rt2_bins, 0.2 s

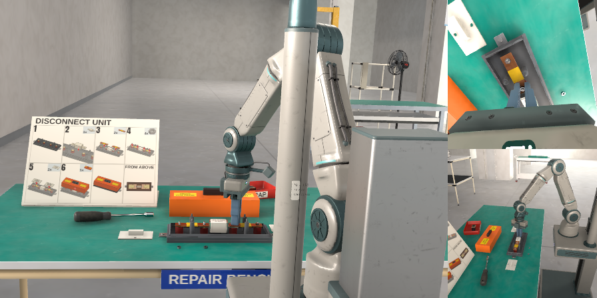R 434 165 898, -1 0 -100, -93 36 1, 9. Base. Camera -860 358 1339, 98 -12 -18, -11 -99 4

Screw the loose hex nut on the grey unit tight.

0 127 128 127 128 127 85 255 128 128 128
